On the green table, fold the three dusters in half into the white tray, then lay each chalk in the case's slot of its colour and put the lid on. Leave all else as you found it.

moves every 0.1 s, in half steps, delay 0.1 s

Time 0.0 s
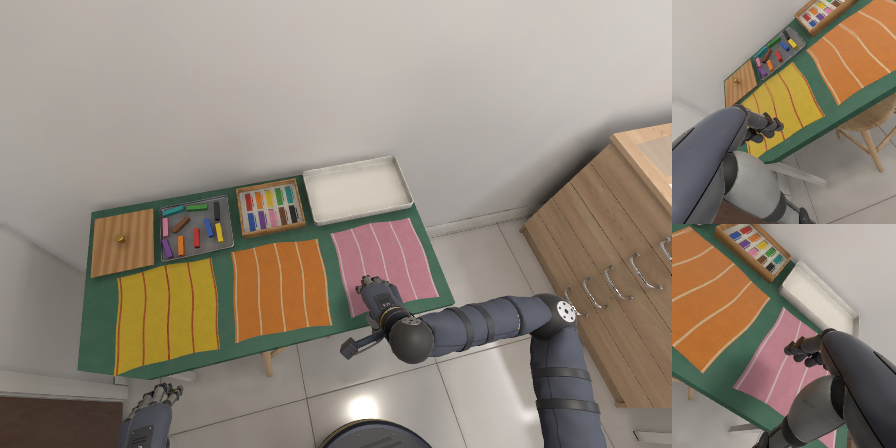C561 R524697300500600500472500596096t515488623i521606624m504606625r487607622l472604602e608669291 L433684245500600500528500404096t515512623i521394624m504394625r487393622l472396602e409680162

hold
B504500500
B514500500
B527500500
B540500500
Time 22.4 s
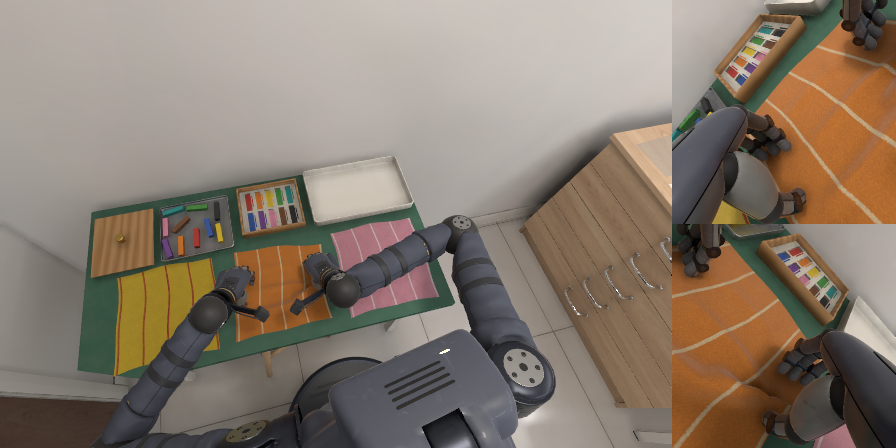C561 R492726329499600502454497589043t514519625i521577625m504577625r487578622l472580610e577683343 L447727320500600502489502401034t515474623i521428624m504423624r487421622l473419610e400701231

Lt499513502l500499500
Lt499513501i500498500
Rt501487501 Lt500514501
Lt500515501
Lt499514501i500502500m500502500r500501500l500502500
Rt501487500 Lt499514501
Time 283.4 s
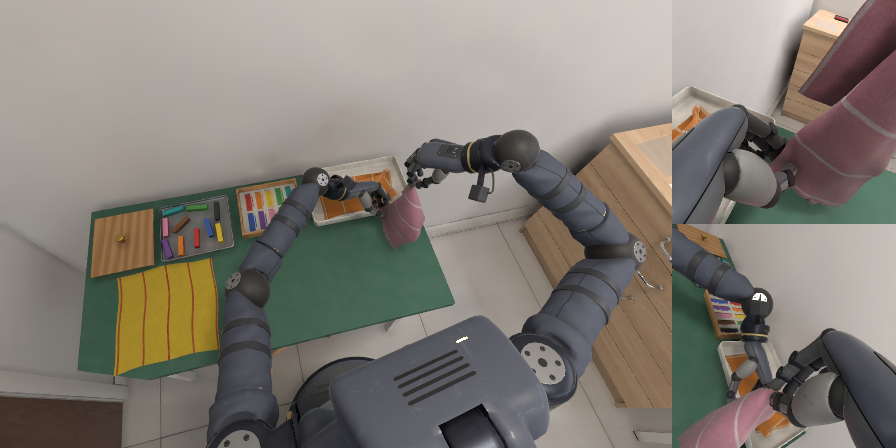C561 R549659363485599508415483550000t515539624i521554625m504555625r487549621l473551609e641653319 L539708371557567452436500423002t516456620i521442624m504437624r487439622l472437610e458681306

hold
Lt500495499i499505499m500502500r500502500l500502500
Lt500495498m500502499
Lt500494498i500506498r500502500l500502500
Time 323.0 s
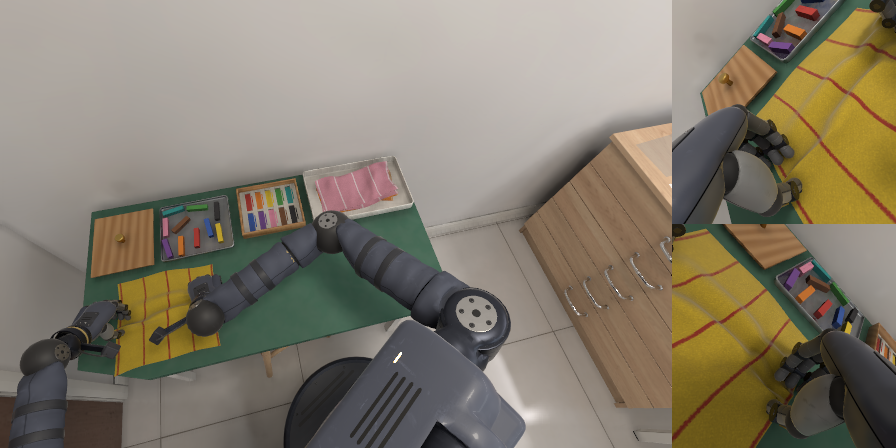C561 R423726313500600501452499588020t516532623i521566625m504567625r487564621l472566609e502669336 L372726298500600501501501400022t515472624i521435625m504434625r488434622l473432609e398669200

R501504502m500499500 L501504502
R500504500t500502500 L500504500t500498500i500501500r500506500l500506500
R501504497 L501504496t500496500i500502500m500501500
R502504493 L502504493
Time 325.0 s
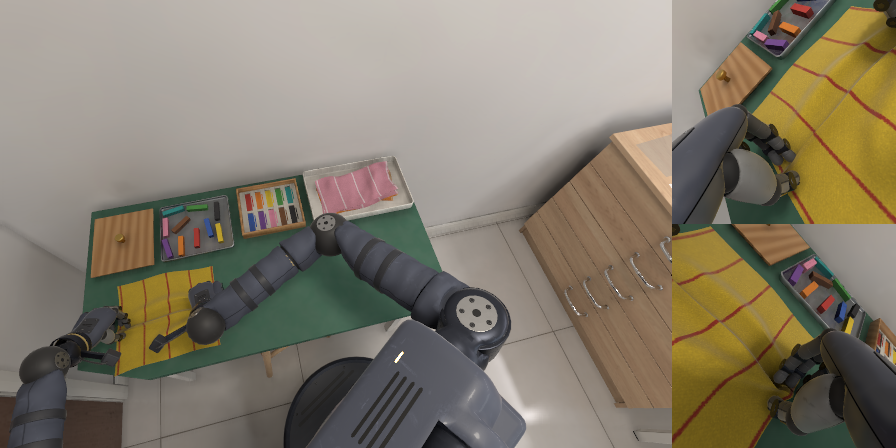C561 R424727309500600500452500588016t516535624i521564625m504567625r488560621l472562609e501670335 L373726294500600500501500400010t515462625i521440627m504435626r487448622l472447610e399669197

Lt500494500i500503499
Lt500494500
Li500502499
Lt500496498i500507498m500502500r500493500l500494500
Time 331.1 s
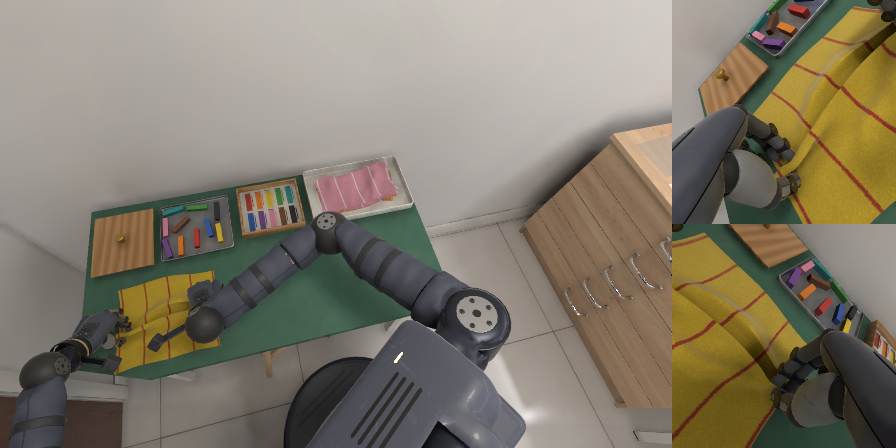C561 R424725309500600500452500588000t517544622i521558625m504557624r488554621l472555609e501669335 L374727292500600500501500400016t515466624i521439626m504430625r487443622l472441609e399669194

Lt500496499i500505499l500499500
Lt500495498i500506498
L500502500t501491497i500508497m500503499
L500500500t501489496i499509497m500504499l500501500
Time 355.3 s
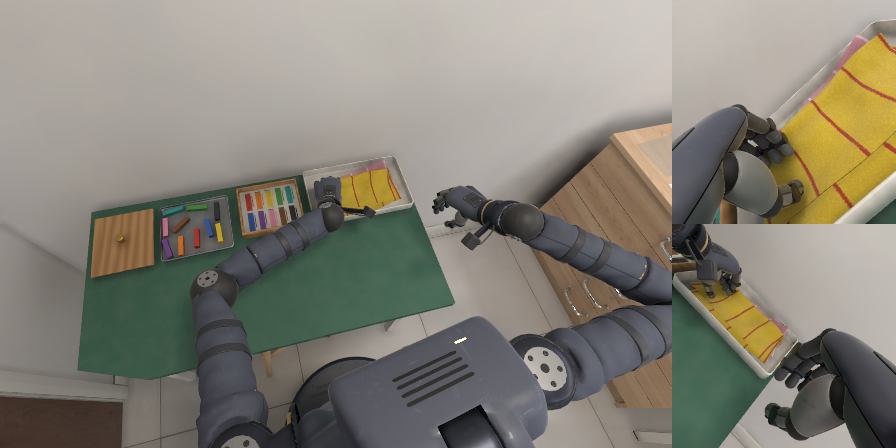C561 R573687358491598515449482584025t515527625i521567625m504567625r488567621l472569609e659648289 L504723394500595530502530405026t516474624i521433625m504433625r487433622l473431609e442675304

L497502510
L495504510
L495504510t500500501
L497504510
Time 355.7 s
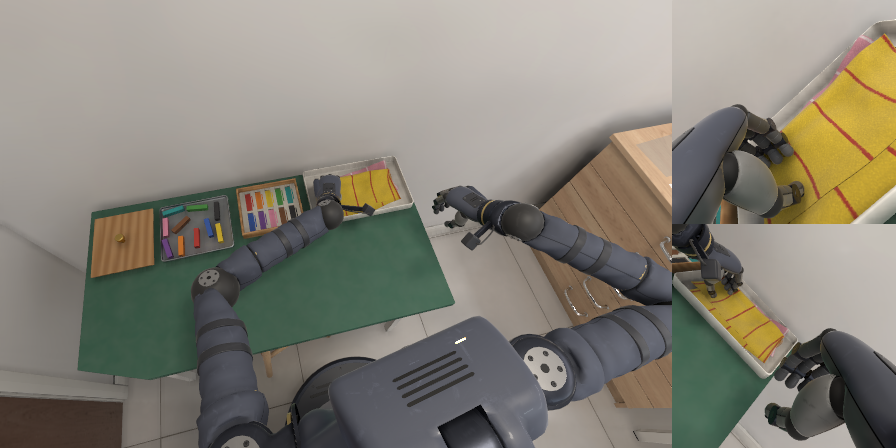C561 R573687358491598515449482584025t515527625i521567625m504567625r488567621l472569609e659648289 L504723395500596530502530404027t516476625i521433625m504433625r487433622l473431609e443675304

L497504510t499500500
L495504510t499500500
L494504508t499500500
L496504508
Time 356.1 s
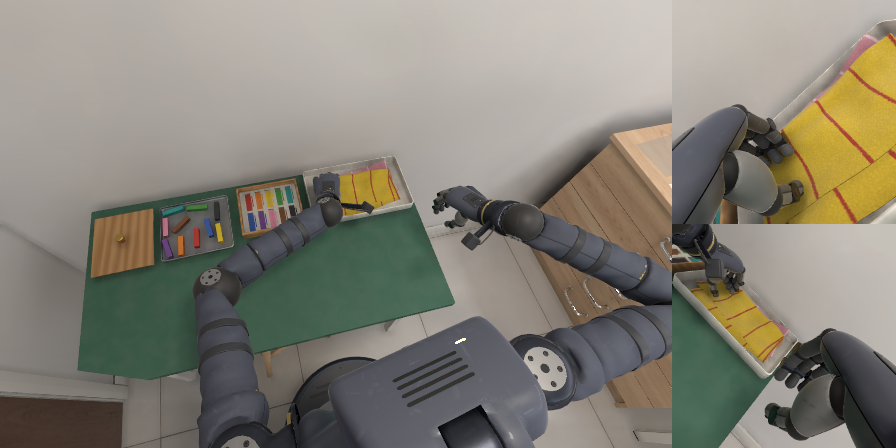C561 R573687358491598515449482584025t515527625i521567625m504567625r488567621l472569609e659648289 L503723397500596529502529404026t515474625i521433625m504433625r487433622l473431609e444674305

hold
L499502503
L498498501t500500499
L498492501e499490504
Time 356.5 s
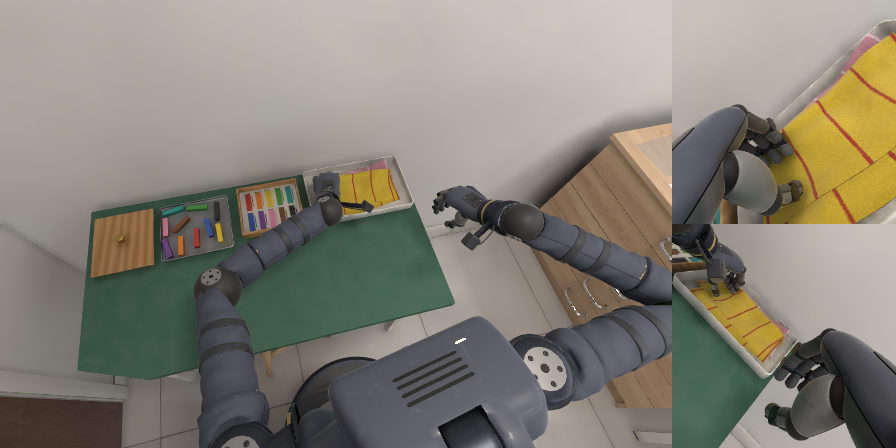C561 R573687358491598515449482584025t515527625i521567625m504567625r488567621l472569609e659648289 L503723397500596529502529404026t514474625i521433625m504433625r487433622l473431609e444674305

L496484501
L498476501
L496472499492500501500
L492466501483500500500
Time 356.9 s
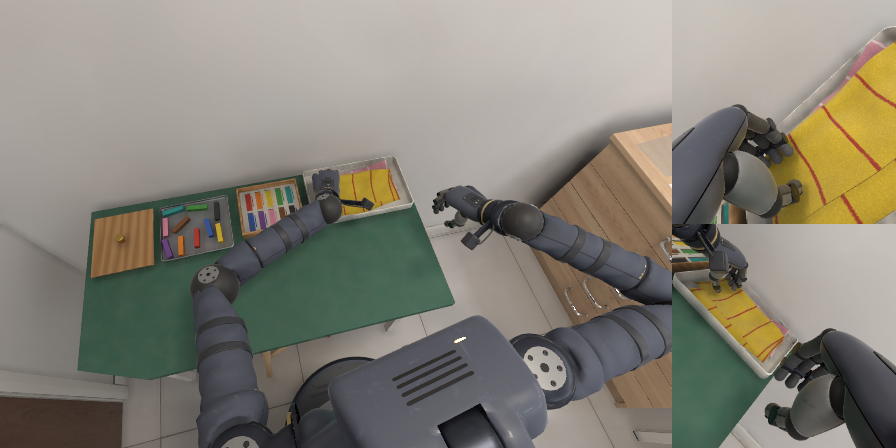C561 R573687358491598515449483584025t515527625i521567625m504567625r488567621l472569609e659648289 L503720397500596529502529404025t515474624i521433625m504433625r487433622l473431609e443672305

L489464500481500500500
L490468497481500500500
L495480498
hold
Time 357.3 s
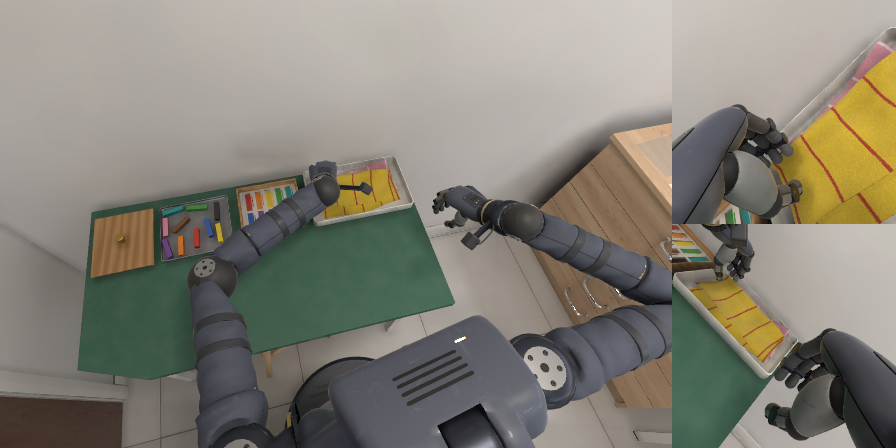C561 R573687358491598515449483584025t515527625i521567625m504567625r488567621l472569609e659648289 L501712397500599516502516401026t515474624i521433625m504433625r487433622l473431609e444666307

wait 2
Lt505498501i500496501m500499500
Lt527486498i501479501m500487504r500495501l500499500
Lt546467486i503448491m500460503r498473502l496489500
Lt545450469i505438478m500432489r496445493l491470494
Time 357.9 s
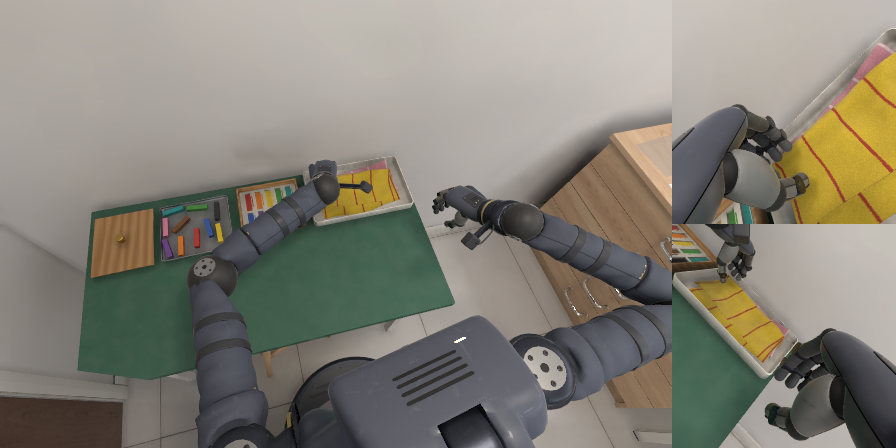C561 R573687358491598515449483584025t515527625i521567625m504567625r488567621l472569609e659648289 L501712397500599516502516401030t532466624i522419626m504425628r487429623l472430609e444665307

Lt521443458i504454477m500437479r496435478l489457483
Lt496454463i502478484m501457475r498456478l492464481
Lt486472477i501491492l496477483
Lt491490493i499500500m500494495
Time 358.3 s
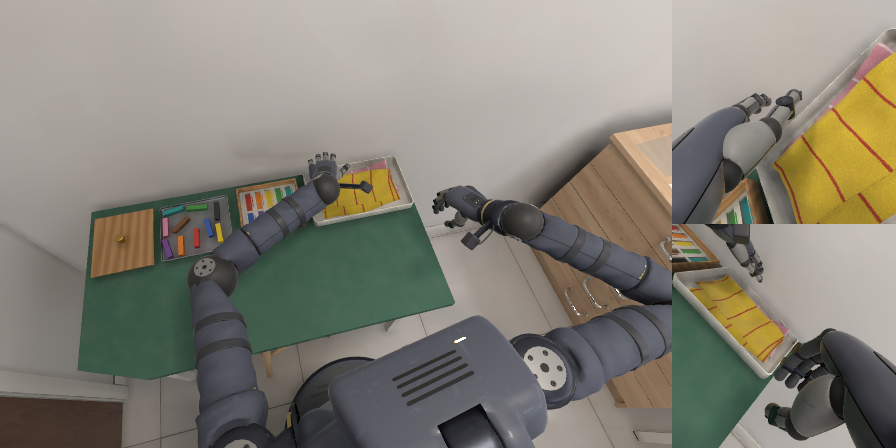C561 R573687358491598515449483584025t515527625i521567625m504567625r488567621l472569609e659648289 L501712397500599515502515401031t564403579i526362603m504352607r483361604l461384593e444665307

L498500501t497505504i493521517m499521515r500507505l500498498
Lt495521512i490555527m499569520r502546519l502520513
Lt485535512i493578520m501598487r505587500l510562512
Lt472544502i498567506m502579457r506585462l516577482
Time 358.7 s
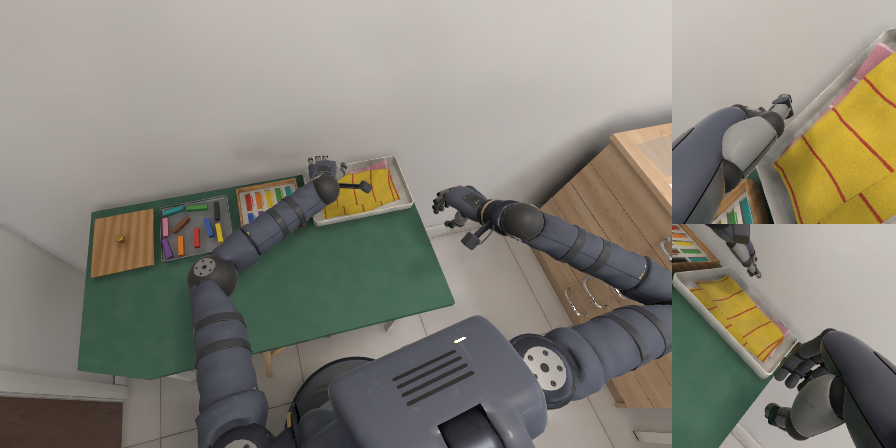C561 R573687358491598515449483584025t515527625i521567625m504567625r488567621l472569609e659648289 L500712397500599515502515401000t554411585i517398625m503398626r484390618l462392597e444665307

Lt472537495m502536456r505550451l513555459
Lt480524494m501508479l509519463
Lt491509496i500505499m501502493l503502484
Lt496503497i500502500m500500495r500500494l501500495
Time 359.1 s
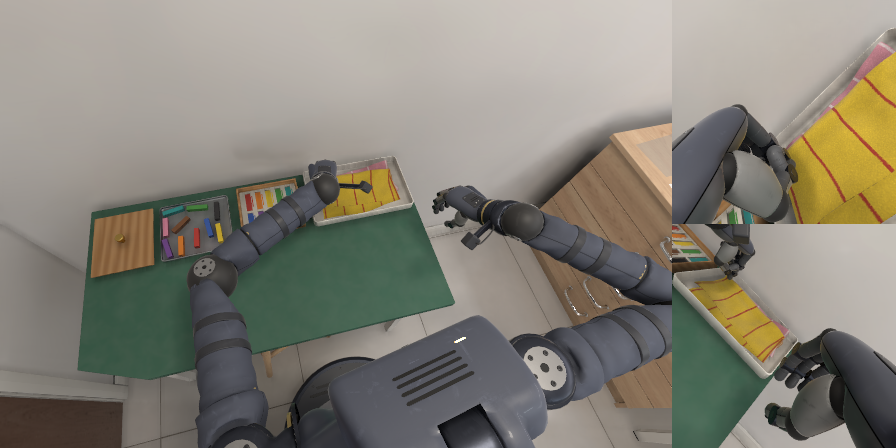C561 R573687358491598515449483584025t515527625i521567625m504567625r488567621l472569609e659648289 L500712397500599516502516401000t524453583i517449625m506456579r490460572l477461563e444665307

L499502496499500503500t498502498i500502499m500500496r500500495
L495504491498498507500
L493508486498496513500r500500498
L489512481498494518500
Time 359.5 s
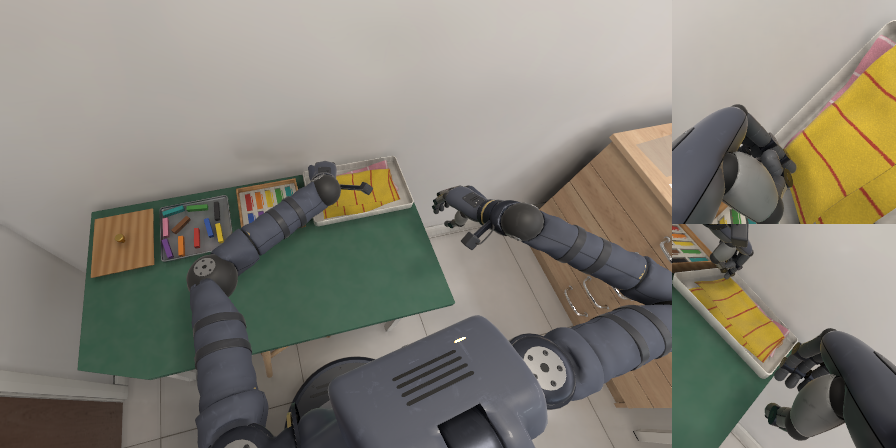C561 R573687358491598515449483584025t515527625i521567625m504567625r488567621l472569609e659648289 L499713396496599515503515401000t521456580i517452624m506457574r490460567l478461560e444665307

L488516477499494522500e506490504
L484518474498494526500
L484518474497494527500
L484522474497492522500
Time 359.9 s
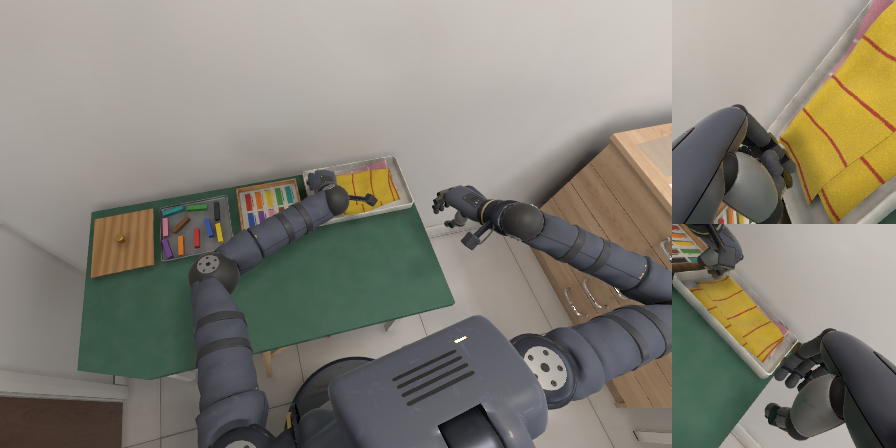C561 R573687358491598515449483584025t515527625i521567625m504567625r488567621l472569609e659648289 L496717390478597513505514401000t521456580i517452624m506457574r490460566l478461560e445663308

L488526477497494516500
L490528484
L492524490
L493520492
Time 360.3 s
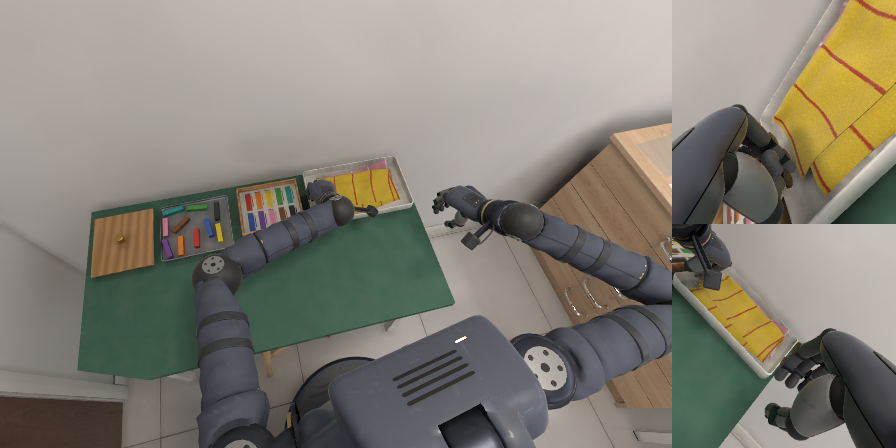C561 R573687358491598515449483584025t515527625i521567625m504567625r488567621l472569609e659648289 L493722386468594510507513401000t521456580i517452624m506457574r490460566l478461560e446665308

L498516494
L499512498
L500508500
L500506500
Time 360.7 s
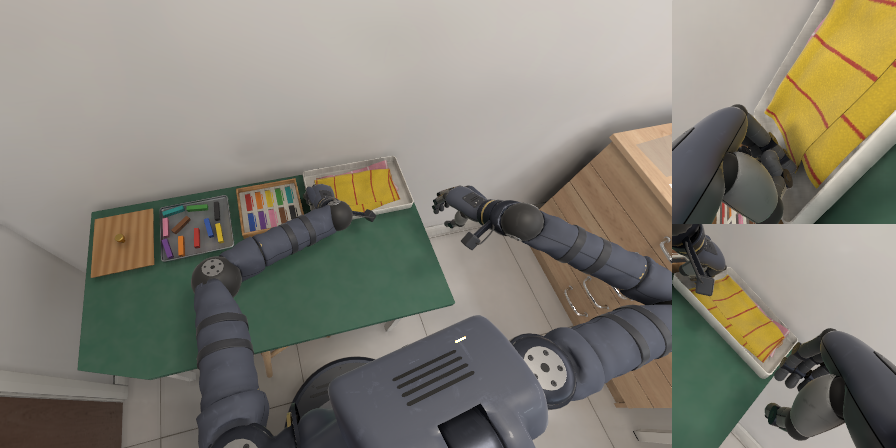C561 R573687358491598515449483584025t515527625i521567625m504567625r488567621l472569609e659648289 L492726385468594510507513401000t521456580i517452624m506457574r490460566l478461560e445667307

L502504499
L501504497i499497501
L501504496
L502504495
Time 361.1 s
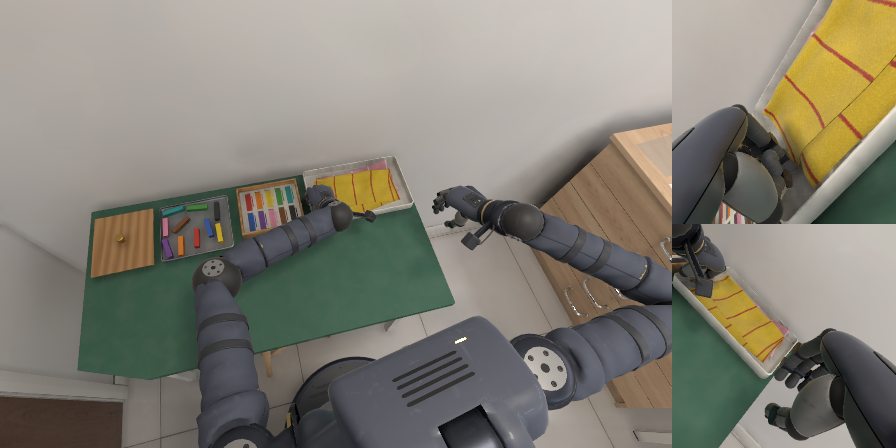C561 R573687358491598515449482584025t515527625i521567625m504567625r488567621l472569609e659648289 L492726385468594511507513401000t521456580i517451625m506457574r490460566l478461560e445668307

L502504493
L502504493
L502504493
L503504490i500502499
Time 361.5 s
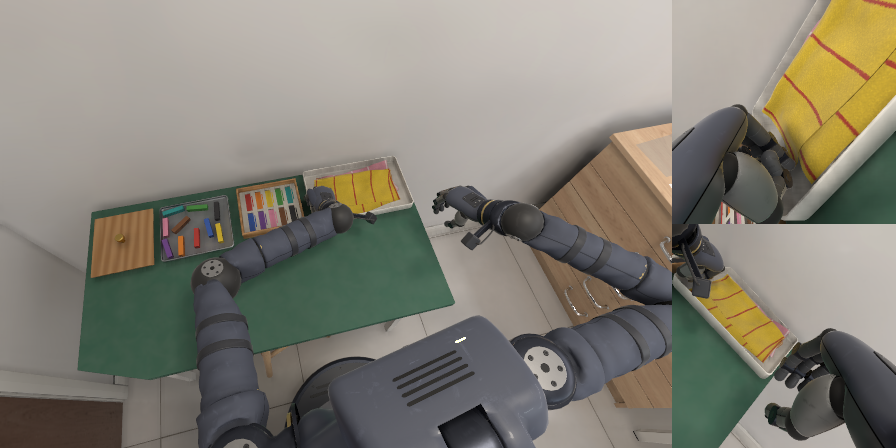C561 R573687358491598515449483584025t515527625i521567625m504567625r488567621l472569609e659648289 L493726384468594511507513401000t521456580i516448626m506457574r490460566l478461560e445668307

Li501503499
L501504496i501504499
Li501506498
hold
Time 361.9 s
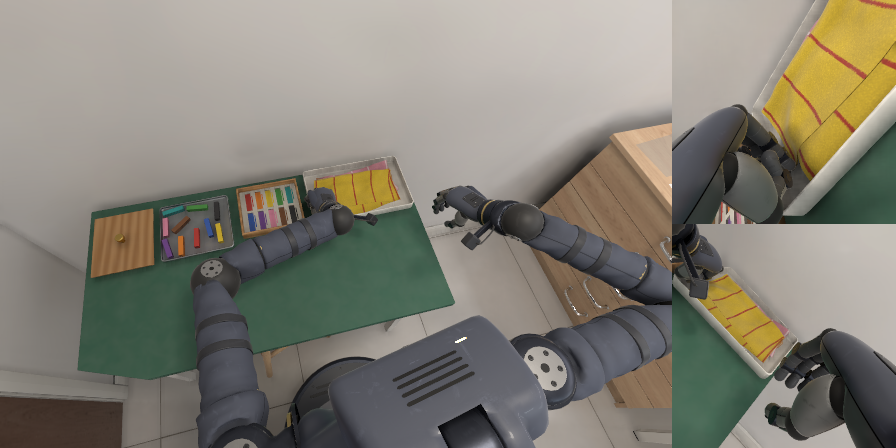C561 R573687358491598515449483584025t515527625i521567625m504567625r488567621l472569609e659648289 L493726383468594511507514401000t521456580i517449625m506457574r490460566l478461560e445668307

Li501506498
Li501506498
hold
Li501506497
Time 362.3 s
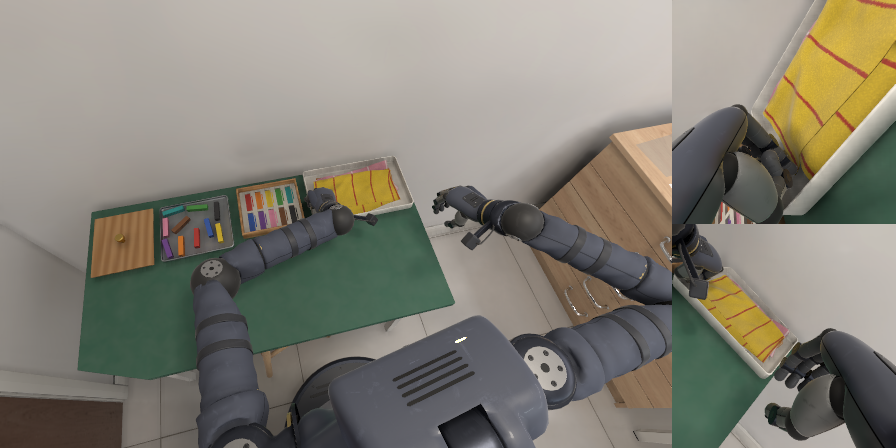C561 R573687358491598515449483584025t515527625i521567625m504567625r488567621l472569609e659648289 L493726383468594511507513401000t521456580i518456623m506457574r490460566l478461560e445668307

hold
hold
Li500501500
hold
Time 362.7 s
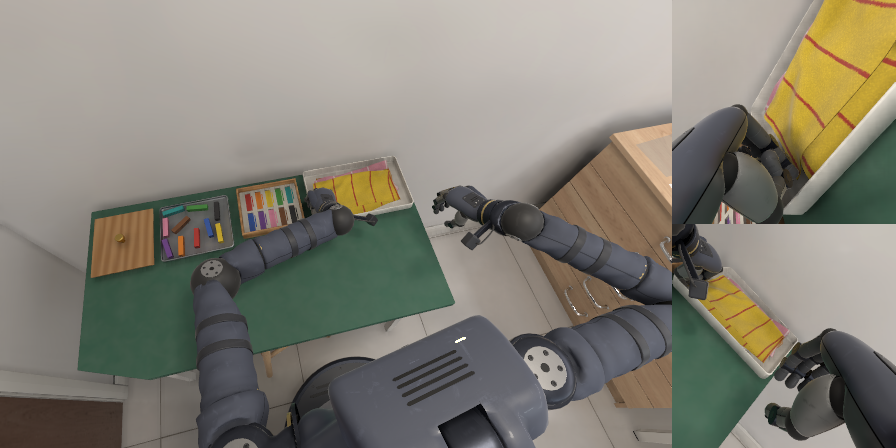C561 R573687358491598515449483584025t515527625i521567625m504567625r488567621l472569609e659648289 L493726382468594510507513401000t521456580i519460621m506457574r490460566l478461560e445668307

hold
L501502497
L502502495
L502502493
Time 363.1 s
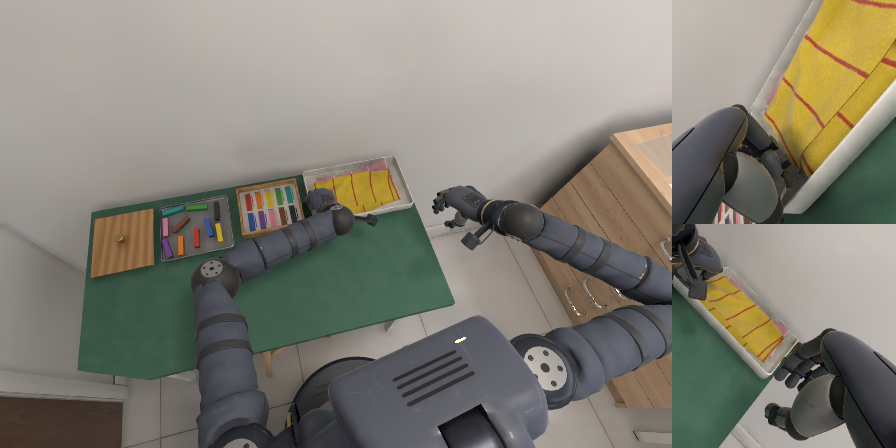C561 R573687358491598515449483584025t515527625i521567625m504567625r488567621l472569609e659648289 L493726382468594510507513401000t521456580i518459622m506457574r490460566l478461560e445668307

L502502493i500499500
L502502493e501492504
L502502493i500498501e501492504
L504502494e500502500
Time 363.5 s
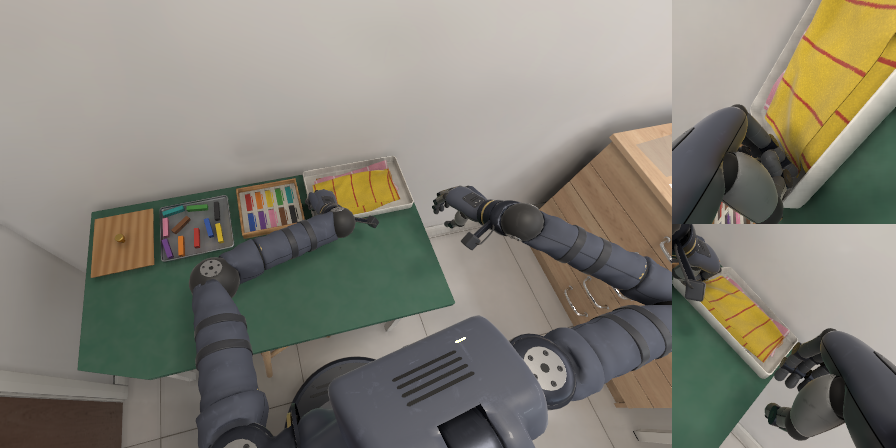C561 R573687358491598515449483584025t515527625i521567625m504567625r488567621l472569609e659648289 L494726381468594510507513401000t521456580i518458622m506457574r490460566l478461560e444668307

L502504495e499504498
L501504496
L501504496i499499500
L501504496
